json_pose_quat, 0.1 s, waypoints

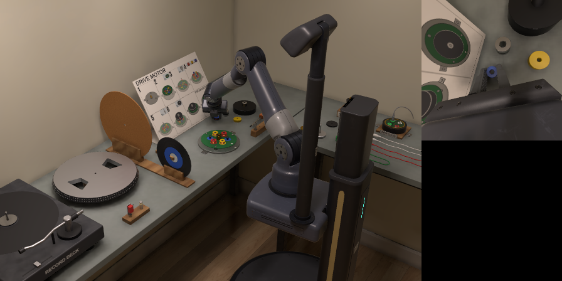R 586 -311 19, 24 -52 -82, -91 -42 0, 24. Base. Camera -624 1637 1261, 46 -72 -51, -84 -54 0
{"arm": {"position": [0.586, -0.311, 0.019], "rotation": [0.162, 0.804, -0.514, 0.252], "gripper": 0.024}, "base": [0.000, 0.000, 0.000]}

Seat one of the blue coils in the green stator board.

{"arm": {"position": [0.579, -0.304, 0.058], "rotation": [0.166, 0.804, -0.512, 0.252], "gripper": 0.017}, "base": [-0.001, 0.000, 0.000]}
